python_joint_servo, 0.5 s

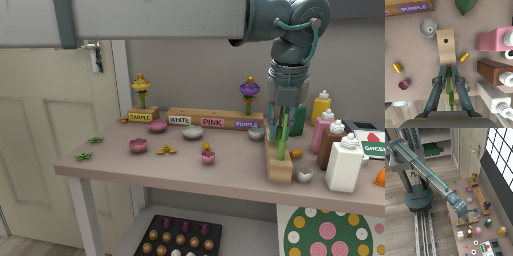R joints -29 89 195 201 13 -81 -59, 802 473 868, 1 26 -97, 100 -5 0, 12. Torso joints 615. Base. Camera 737 -37 1077, -22 90 -38, 97 23 -1
arm.servo_j([-0.505, 1.551, 0.195, 0.201, 0.227, -1.414, -1.034])
arm.gripper.move(0.012)
torso.move(0.615)
base.move(0.000, 0.000, 0.000)

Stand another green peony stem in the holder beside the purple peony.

arm.servo_j([-0.517, 1.624, 0.194, 0.200, 0.224, -1.482, -1.005])
arm.gripper.move(0.008)
